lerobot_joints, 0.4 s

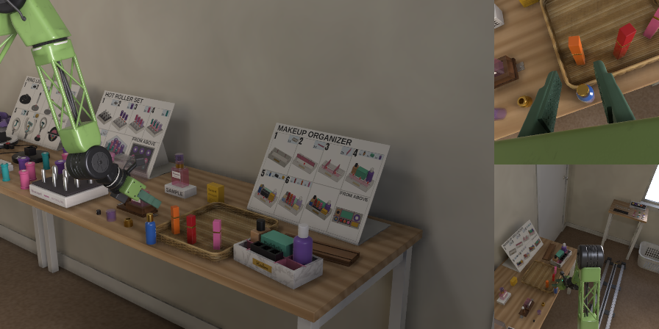R joints 7 32 133 114 43 17, 746 70 121, 52 56 -64, 74 -67 0, 44. Torso joints 552. Base. Camera 1181 -1486 745, -10 95 -31, 99 11 0
{"j1.pos": 6.7, "j2.pos": 32.2, "j3.pos": 133.5, "j4.pos": 113.8, "j5.pos": 42.7, "j6.pos": 16.9, "grip.pos": 42, "t1.pos": 551.7, "forward.pos": 0.0, "left.pos": 0.0, "turn_left.pos": 0.0}

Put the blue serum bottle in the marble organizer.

{"j1.pos": 6.7, "j2.pos": 35.7, "j3.pos": 134.3, "j4.pos": 118.1, "j5.pos": 44.8, "j6.pos": 11.0, "grip.pos": 42, "t1.pos": 551.8, "forward.pos": -0.1, "left.pos": 0.0, "turn_left.pos": 0.0}
